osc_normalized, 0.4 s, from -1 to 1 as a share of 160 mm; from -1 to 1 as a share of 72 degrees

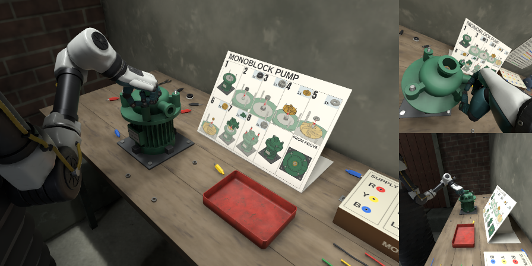R 425 -359 193, 9 -2 -100, 27 -96 4, 2, tips 18 34 106, 18 58 108, 6 43 68, -10 40 60, -21 40 55. Base. Camera -301 -446 592, 82 -7 -57, -10 -100 -1

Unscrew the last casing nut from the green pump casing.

[0.008, -0.008, 0.002, -0.047, 0.006, 0.607, 1.00, 0.005, 0.021, -0.010, 0.010, -0.024, -0.013, 0.002, 0.000, -0.018, 0.000, 0.006, -0.011, -0.003, 0.008, -0.017, 0.000, 0.000, 0.000]
